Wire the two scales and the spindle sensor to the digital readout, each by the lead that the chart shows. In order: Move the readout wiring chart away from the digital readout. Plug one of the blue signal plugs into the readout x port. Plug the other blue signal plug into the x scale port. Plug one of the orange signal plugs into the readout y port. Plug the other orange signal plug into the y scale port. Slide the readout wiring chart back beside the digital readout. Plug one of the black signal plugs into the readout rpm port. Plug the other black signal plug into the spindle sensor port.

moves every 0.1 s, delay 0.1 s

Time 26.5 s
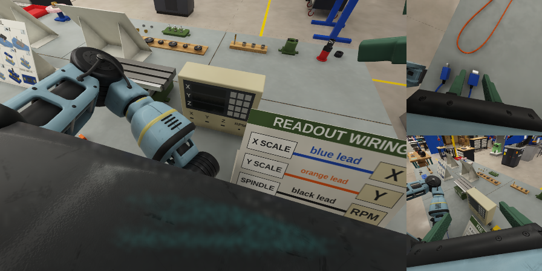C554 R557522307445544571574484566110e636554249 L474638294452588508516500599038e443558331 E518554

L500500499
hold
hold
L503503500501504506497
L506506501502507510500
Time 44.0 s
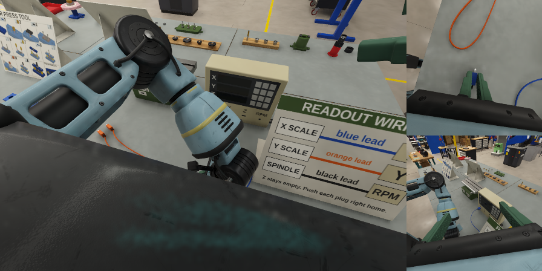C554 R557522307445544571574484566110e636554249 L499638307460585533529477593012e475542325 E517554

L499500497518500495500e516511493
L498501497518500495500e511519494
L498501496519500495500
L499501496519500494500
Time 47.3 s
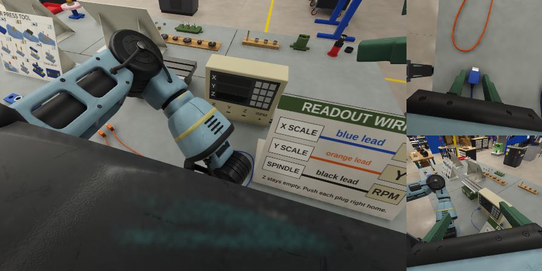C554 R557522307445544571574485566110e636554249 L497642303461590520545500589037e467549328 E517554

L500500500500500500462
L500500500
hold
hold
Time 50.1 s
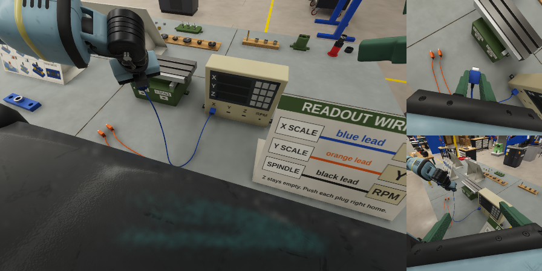C554 R557522307445544571574484566110e636554249 L451589369484586548595500531023e390526311 E517554

L483538547505528500500e486526494
L486543543505527500500e493524498
L490548534504524500500e497527501
L494550525503521500500
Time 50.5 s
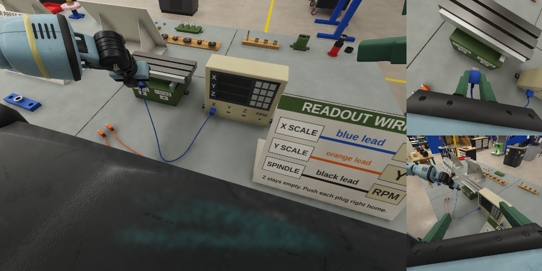C554 R557522307446544572574484566110e636554249 L444606388505583555600500491023e386537310 E517554

L497545514502515500500
L500534507502510499500
L501522502501506499500
L501512500
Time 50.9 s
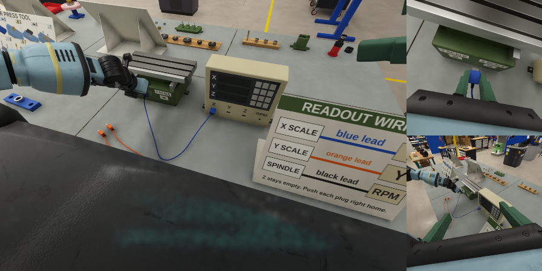C554 R557522307446544571574484566110e636554249 L443623394516582555596500472023e388543312 E517554

L501505500
hold
hold
hold
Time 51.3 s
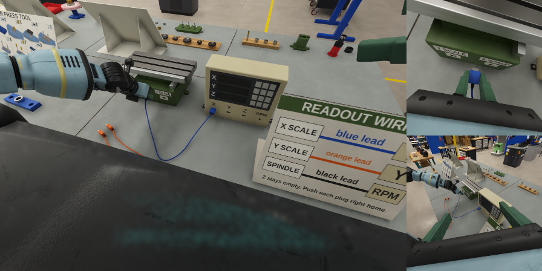C554 R557522307445544571574485566110e636554249 L443625394517582555596500471023e388544313 E517554

hold
hold
hold
L500501500
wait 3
L511507499
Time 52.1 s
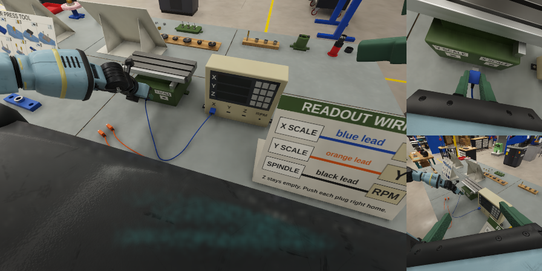C554 R557522307445544571574485566110e636554249 L443625394517582555596500471023e388544313 E517554

L522514498500500501500
L525517497
L523515498
L517511499
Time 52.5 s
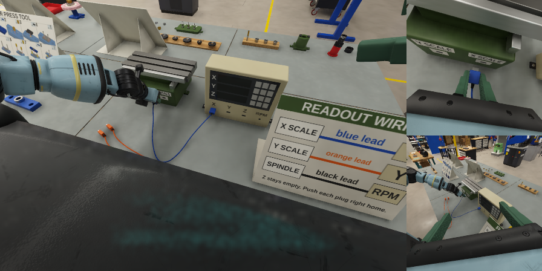C554 R557522307446544571574485566110e636554249 L453631393516582555596501471023e394547317 E517554

L510507500
L505503501
hold
hold
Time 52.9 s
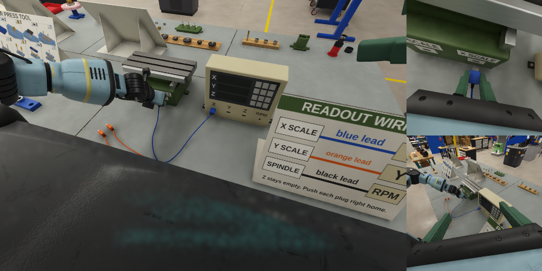C554 R557522307445544571574484566110e636554249 L456633393516582555596500471023e397549319 E517554

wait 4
L499499502501501501500
L498498503
L499498504500500501500
L500499505
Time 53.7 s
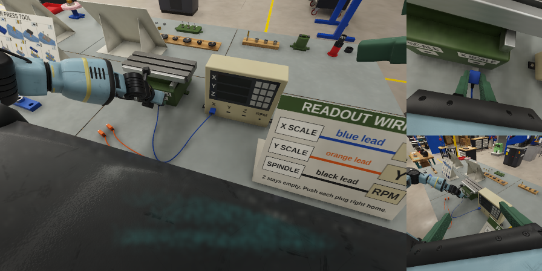C554 R557522307445544571574484566110e636554249 L455633394516582555595502470023e397548319 E517554

L502500505
L502500506
L501500506
L501500505
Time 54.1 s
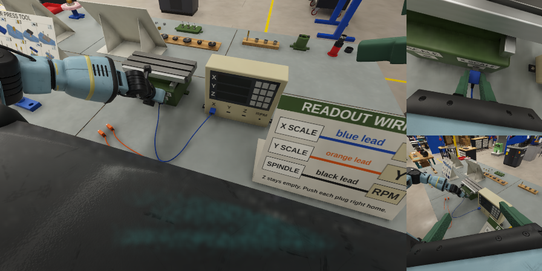C554 R557522307446544571574485566110e636554249 L456633397515582555595502470023e399548320 E517554

L502499506
L502499507
L502499508
L502499510
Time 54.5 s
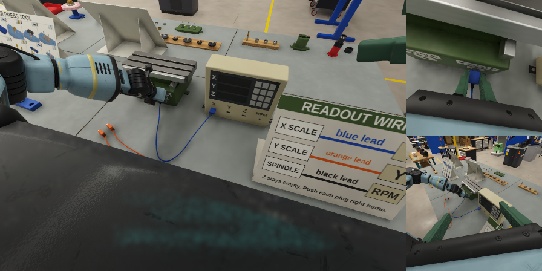C554 R557522307446544571574484566110e636554249 L456633398515583554595502470023e400548322 E517554

L503499510502500499500
L502499510
hold
hold
L500499503
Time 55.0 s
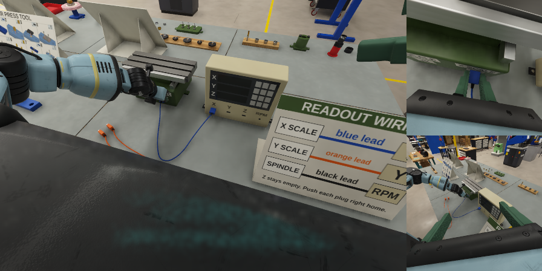C554 R557522307446544571574484566110e636554249 L457633399516582555595502470023e401549322 E517554

L500499500501500500500
L499499499
hold
hold
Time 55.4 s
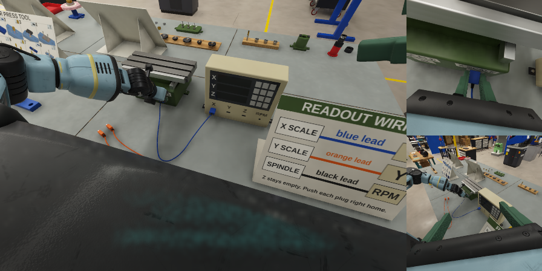C554 R557522307445544571574484566110e636554249 L457633399516582555595502470023e400549321 E517554

L499499499500499500513
hold
hold
hold
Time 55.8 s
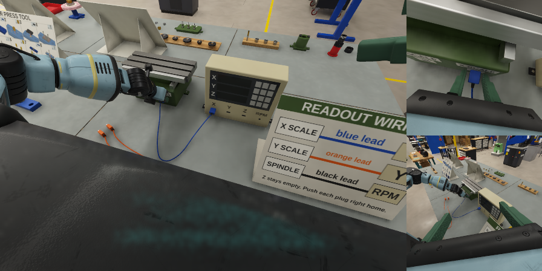C554 R557522307445544571574484566110e636554249 L456632399516582555595502470036e400549321 E517554

hold
hold
L499486494500499500500
L495473487500496500500
L486471479499488500500
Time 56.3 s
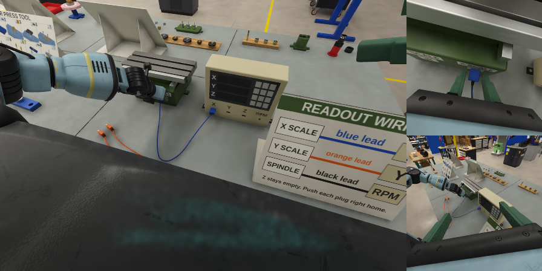C554 R557522307445544571574485566110e636554249 L455627396514582556596502473036e397546319 E517554

L476478471497479500500
L468484467497475500500
L464489464498474500500
L463494464498473500500
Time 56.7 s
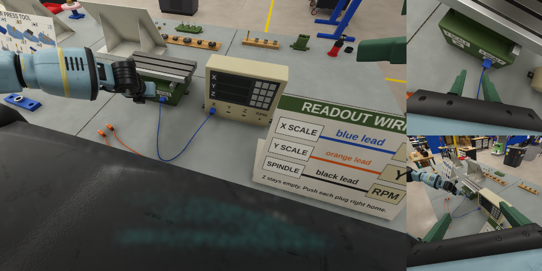C554 R557522307445544571574485566110e636554249 L443619382495584555600501507036e386544311 E517554

L463496466497473500492e482498483
L463499469497474499500e484498484
L463501471498474499500
L464504475498474499500
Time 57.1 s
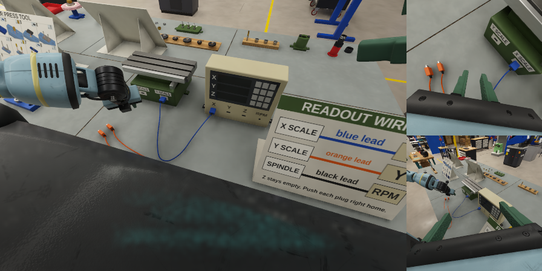C554 R557522307445544571574485566110e636554249 L426618368476585547589500545028e378543303 E517554

L466505480498474499500
L469509485498475499500
L473512489498477499500
L480516495499483499500
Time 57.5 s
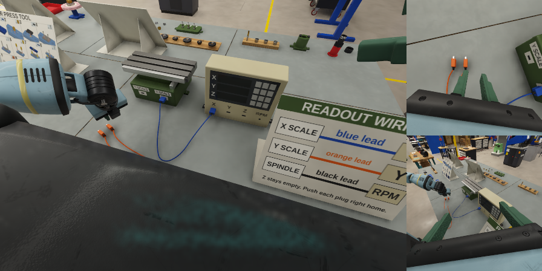C554 R557522307445544571574484566110e636554249 L413622361463587533567500574028e376545300 E517554

L486518498499489499500
L493514500
L498507500500498500500
L500503500
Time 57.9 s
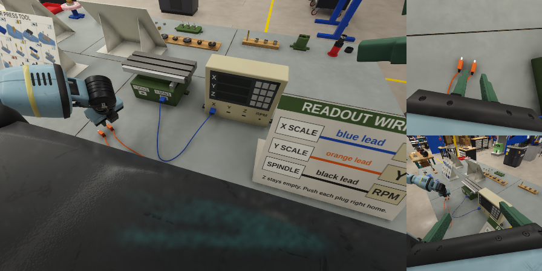C554 R557522307446544571574484566110e636554249 L409627361461588528559500581028e376547300 E517554

hold
hold
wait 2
L493509505
L487518510
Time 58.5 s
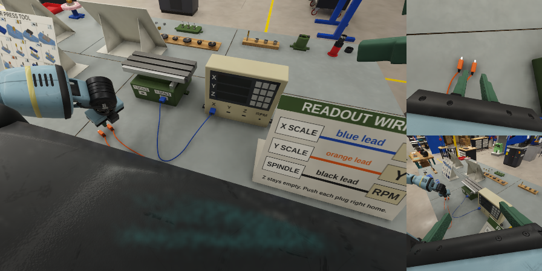C554 R557522307445544571574484566110e636554249 L409628361461588528559500581028e376547301 E518554

L486519509
L490515507500500500496
L494513504
L497512502e504500505
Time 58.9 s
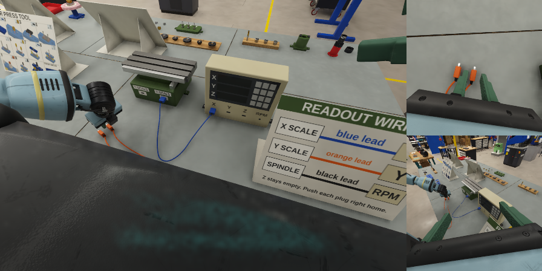C554 R557522307446544571574484566110e636554249 L404636364461588528559500581023e378549302 E518554

L498508501
hold
hold
L500500500500500500485
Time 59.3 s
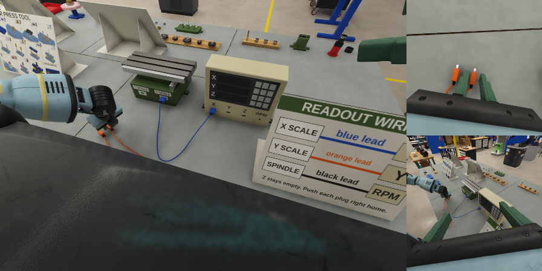C554 R557522307446544571574484566110e636554249 L403638365461588528559500581024e378549303 E517554

hold
hold
hold
L500500500499500501496
L501499501494500505500
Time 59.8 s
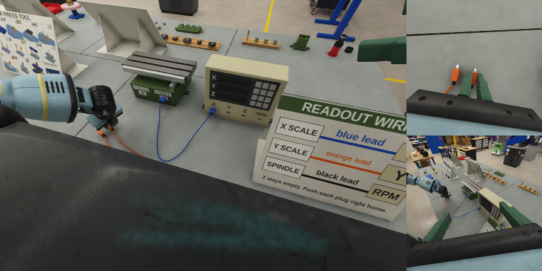C554 R557522307445544571574484566110e636554249 L403638365461588528559501581012e379549303 E517554

L502498502488500509500
L503499503485500511500
L503499503484500511500
L503500503484500511500
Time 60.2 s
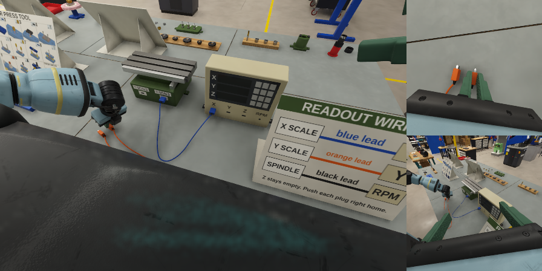C554 R557522307446544571574485566110e636554249 L404638366449585513557523579012e388549313 E517554

L502500503484500512500
L502501502484500512500
L502501502485500511500
L502501503485500511500
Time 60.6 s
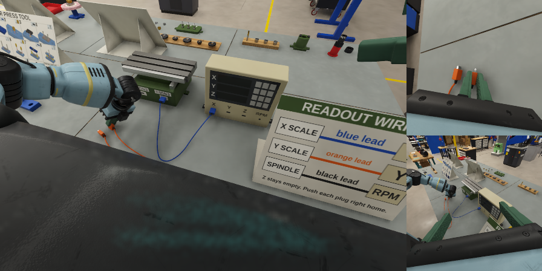C554 R557522307446544571574484566110e636554249 L405638367435576493551550570012e403553322 E517554

L502501503485500511510
L502501502491500507503
L501500501498500501500
L501500502507500495500
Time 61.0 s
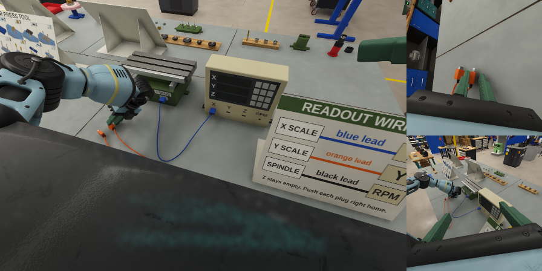C554 R557522307446544571574485566110e636554249 L405638368426565481543567560015e412557325 E517554

L503501505513500491507
L504501507516500489500
L505502507516500489508
L505503507516500489500
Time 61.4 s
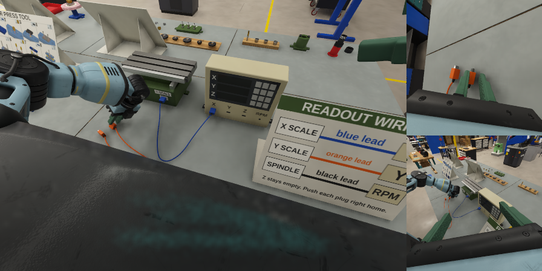C554 R557522307445544571574484566110e636554249 L407639370436577494551548571026e402553322 E517554

L505502507516500489506
L503499504515500488500
L500496500515500488505
L495495495516500489500
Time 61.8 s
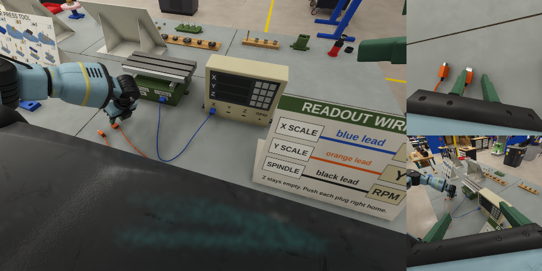C554 R557522307445544571574485566110e636554249 L409639372450586513557521579037e391550315 E517554

L492496490515500490500
L494498492509500493500
L498499497
hold
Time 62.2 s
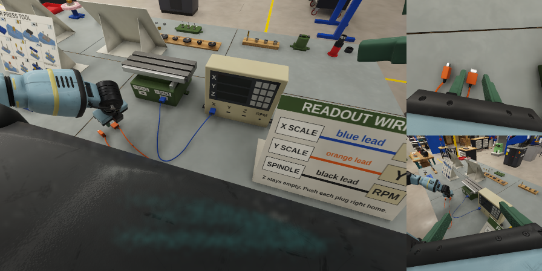C554 R557522307445544571574484566110e636554249 L407637370461588529558500581037e382549307 E518554

hold
hold
hold
hold
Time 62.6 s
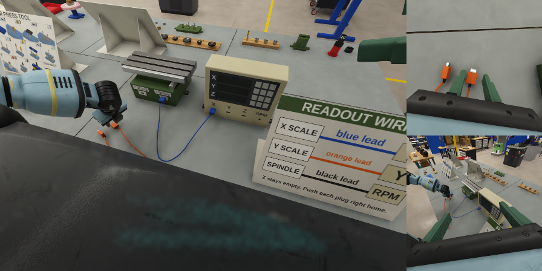C554 R557522307445544571574484566110e636554249 L406637369461588528558500581037e382549306 E517554

L501503498503501504497
L502506496506502508500
L501509497e507502506
L500509500502500502500
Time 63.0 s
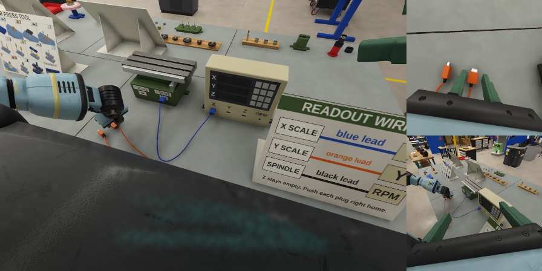C554 R557522307445544571574485566110e636554249 L407640368455583533560500580034e383551308 E517554

L500506500
L500505499
hold
hold
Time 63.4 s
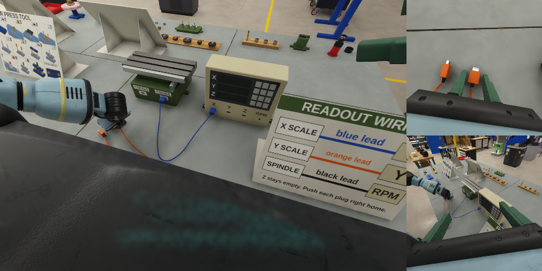C554 R557522308446544571574485566110e636554249 L407642369455582534560500580034e384551309 E517554

L500500500500501500465
hold
hold
hold
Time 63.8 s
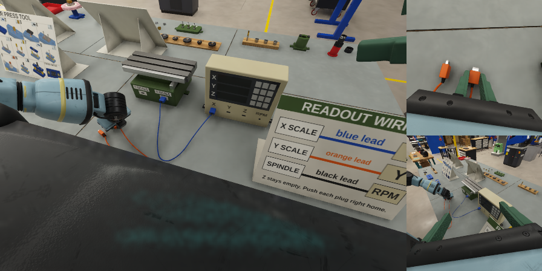C554 R557522308445544571574484566110e636554249 L407642369455582534560500580022e384551309 E517554

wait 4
L507484501500505500500
L516469501500511500500
L533463503500516500500
L549467503500520501500
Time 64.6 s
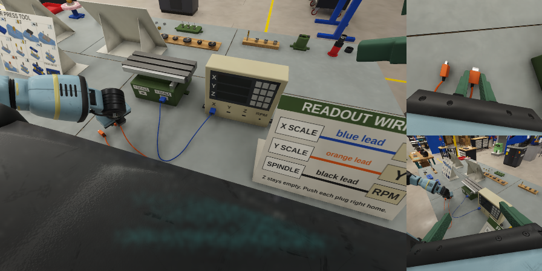C554 R557522307445544571574484566110e636554249 L412633369459582539569500573022e382548307 E517554

L559474504500522501500
L563481504500522500500e520491519
L565486503500522500500e526492522
L566490502500521500500e530494523
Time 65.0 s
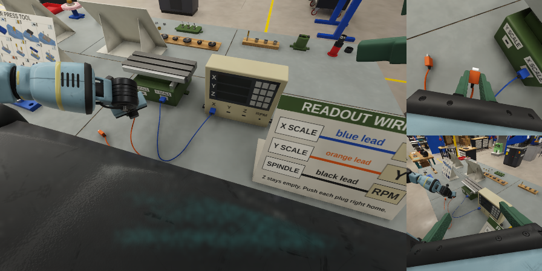C554 R557522307445544571574485566110e636554249 L437622370473582551589500547022e390544314 E517554

L567493502500520499500e533496523
L567496502500520499500e535498522
L567497502500520500500e537499520
L566498502500520500500e540499518
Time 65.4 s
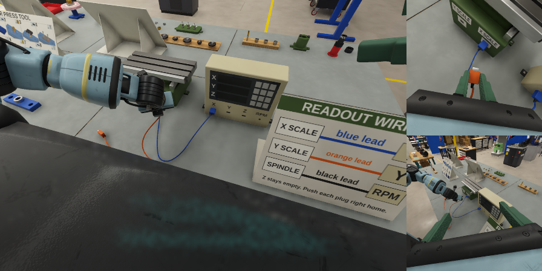C554 R557522307446544571574485566110e636554249 L466620371490582556598500517022e406543324 E517554

L566501501500520500500
L566503500500520499500
L564504501500519499500
L559505501500518500500
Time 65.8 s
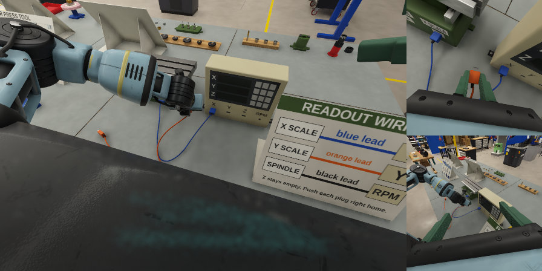C554 R557522307446544571574484566110e636554249 L495620371507582557599501488022e424544330 E517554

L547507500500513500500
L534508500501508499500
L519507500501504499500
L508505500
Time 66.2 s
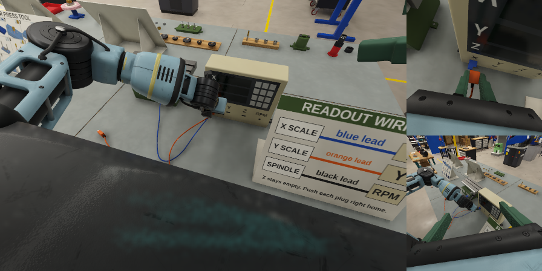C554 R557522307446544571574484566110e636554249 L514623371516582555596501471022e435547332 E517554

hold
L500501500
hold
L500500500
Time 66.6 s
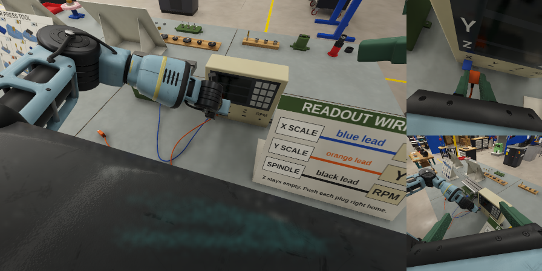C554 R557522307445544571574484566110e636554249 L515624371517582555595500470022e436548332 E517554

hold
hold
L510507498499501500500
L520514497
L524517496499500501500
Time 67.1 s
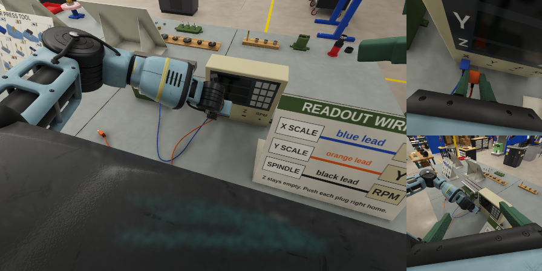C554 R557522307446544571574484566110e636554249 L519627371517582554595500470022e440550332 E518554

L523514497
L517510498
L510507500
hold
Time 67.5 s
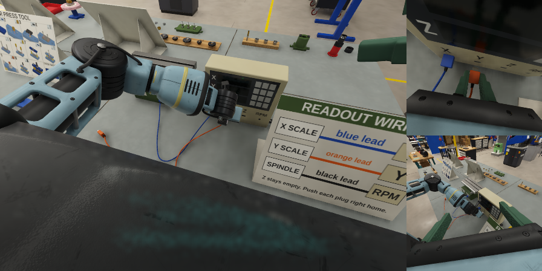C554 R557522307446544571574484566110e636554249 L527632370516583554595501470022e448554331 E517554

L501501501
hold
hold
hold
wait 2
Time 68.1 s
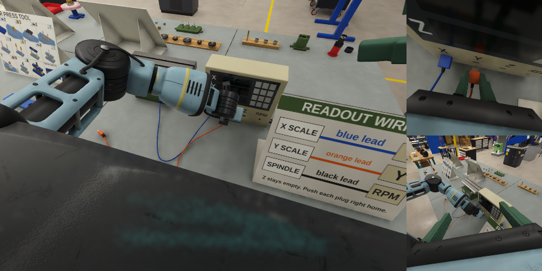C554 R557522307445544571574484566110e636554249 L527632370517583554595501470022e449554331 E517554

L500500501499500500500
L499499503498500501500
L499498505498500501500
L501498505
L502499505
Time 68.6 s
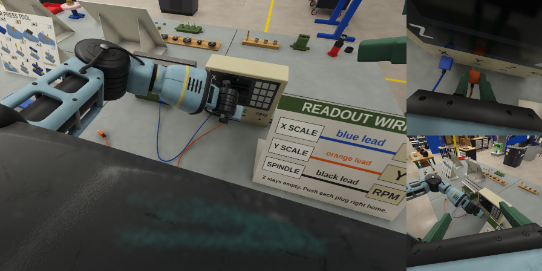C554 R557522307445544571574484566110e636554249 L527632372516584552595501470022e449553331 E517554

L502500505
L501500505
L501500505
L502500506
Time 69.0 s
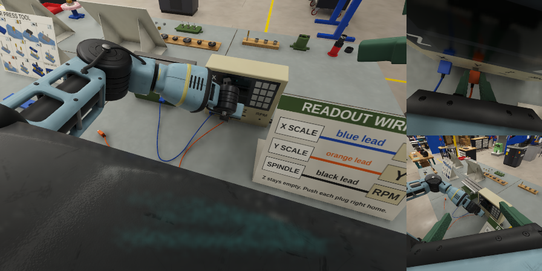C554 R557522307445544571574484566110e636554249 L528632374516584552595501470022e450553331 E517554

L502500507
L502500509
L503500510
L503500511
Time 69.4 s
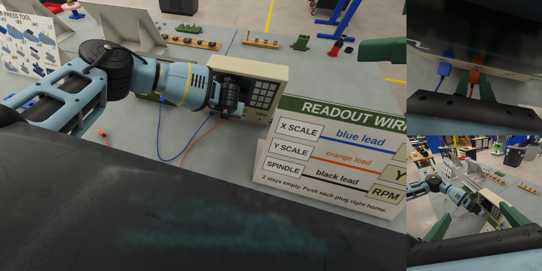C554 R557522307446544571574484566110e636554249 L528632375515585551595501470022e452554332 E517554

L502500510502500499500
hold
hold
L501500504
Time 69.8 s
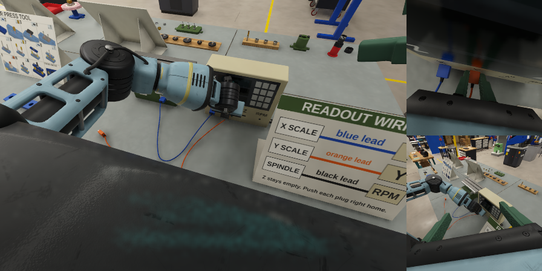C554 R557522307446544571574484566110e636554249 L529632376515585551595501470022e452554331 E517554

L500500501
L499500499
L499500499500500500500
hold
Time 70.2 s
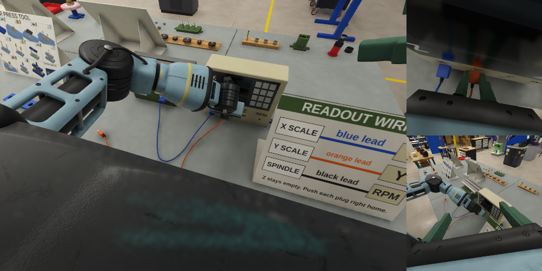C554 R557522307445544571574485566110e636554249 L528632375516584552595501470022e451554331 E517554

hold
hold
L499500499500500500513
hold
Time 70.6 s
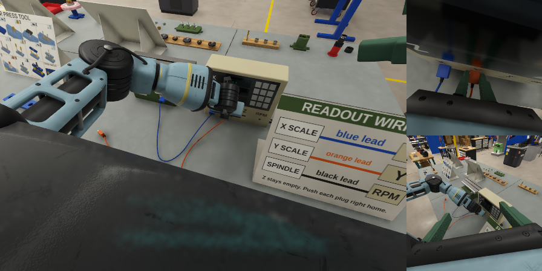C554 R557522307445544571574485566110e636554249 L528632375516584552595501470022e451554331 E517554

hold
hold
hold
hold
L498486494500498500500
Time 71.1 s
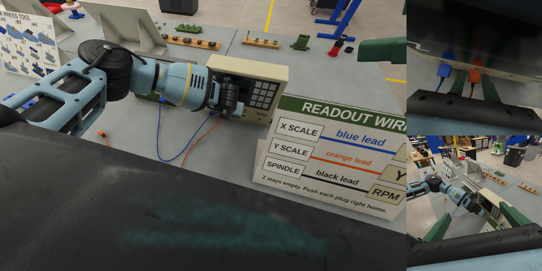C554 R557522307445544571574485566110e636554249 L528632375516584552595501470035e450554331 E517554

L492472489499496500500
L473471489498488500500
L453480491498480501500
L443487491498478501500
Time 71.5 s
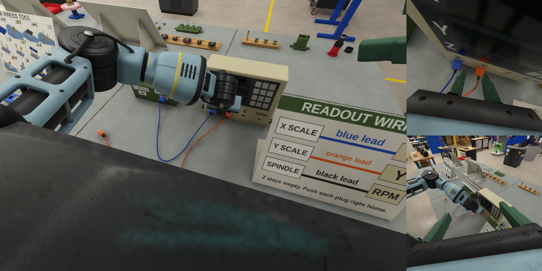C554 R557522307445544571574485566110e636554249 L517621371507585552599501486035e441547332 E517554

L440491491498480500500
L438495490498481500500
L437496490498481501500
L438497489498482501500
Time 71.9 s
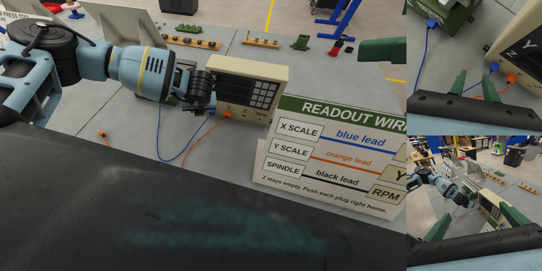C554 R557522307445544571574485566110e636554249 L491618367492586550599500515035e423544330 E517554

L438499489498483500500e456495486
L437500489498483500500e456495483
L438500489498483500492
L439502488498483500500
